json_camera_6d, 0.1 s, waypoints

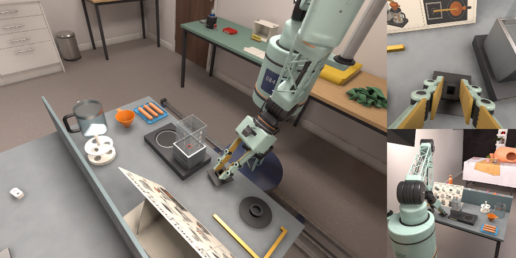R 118 170 881, -58 74 35, -42 -64 65, 33. Camera 767, 7 -73 -68
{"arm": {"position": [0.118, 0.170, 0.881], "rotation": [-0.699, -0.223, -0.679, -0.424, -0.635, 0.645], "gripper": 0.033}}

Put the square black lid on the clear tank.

{"arm": {"position": [0.119, 0.157, 0.871], "rotation": [-0.696, -0.228, -0.681, -0.423, -0.635, 0.646], "gripper": 0.029}}
